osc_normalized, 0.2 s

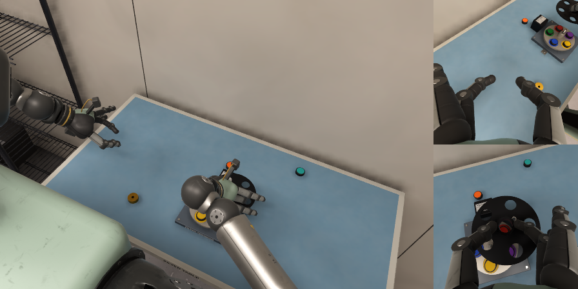R 538 -132 119, 66 -14 -74, -21 -98 0, 28, tips 0 -24 144, 23 85 142, 0 22 146, -23 85 142. L 524 265 164, 48 -51 -71, -75 -67 -2, 36, tips 0 27 145, 23 -102 129, 0 -26 147, -23 -102 129. Base. Camera 13 -297 929, 61 26 -75, 43 -90 4

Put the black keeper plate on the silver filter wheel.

[-0.084, 0.144, -0.030, -0.001, -0.001, -0.218, 0.78, 0.000, 0.000, 0.000, 0.000, 0.000, 0.000, 0.000, 0.000, 0.000, 0.000, 0.000, 0.000, 0.003, -0.002, -0.001, 0.000, 0.000, 0.000, 0.44, 0.000, 0.000, 0.000, 0.000, 0.000, 0.000, 0.000, 0.000, 0.000, 0.000, 0.000, 0.000, 0.000, 0.000, 0.000]
